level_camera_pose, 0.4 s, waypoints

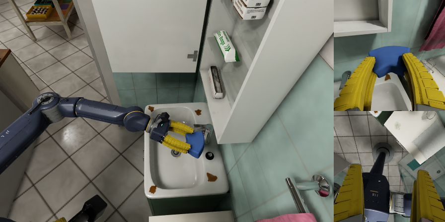R -163 430 -13, 0 100 0, 66 0 -75, 110. L 94 686 372, 93 24 -28, -25 -14 -96, 60. Camera 1851, 0 79 61, 100 0 0
R459607247500600500566500425110 L524672343593524472475486404060

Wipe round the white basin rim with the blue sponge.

L532690336596514478480481404059
